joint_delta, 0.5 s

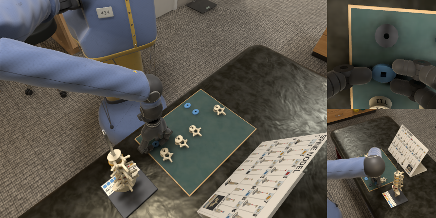R joints 108 20 -126 115 -57 4 72, 645 -46 681, 0 0 -100, -32 95 0, 26, tips 0 -25 157, 15 24 159, -15 23 159. Torso joints 521. Base. Camera 1097 -186 1551, -56 23 -79, 41 91 -3

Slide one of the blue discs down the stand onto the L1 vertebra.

R530505509512492526508485t500504499i500496499m500497499 B500500500
